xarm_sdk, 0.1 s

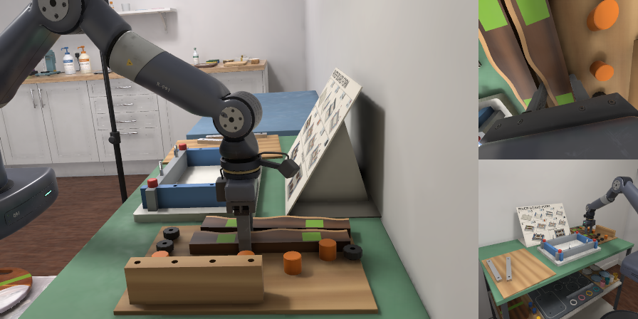R 649 -95 25, 0 0 -100, 2 -100 0, 46. Base. Camera 736 -790 379, -12 95 -28, 99 11 -7
arm.set_servo_cartesian([649.5, -94.7, 24.8, -180.0, 0.0, 0.9])
arm.set_gripper_position(352)
base.move(0.0, 0.0, 0.0)

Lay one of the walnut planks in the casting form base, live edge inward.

arm.set_servo_cartesian([649.0, -94.3, 27.9, -180.0, 0.0, 0.9])
arm.set_gripper_position(277)
base.move(0.0, 0.2, 0.0)
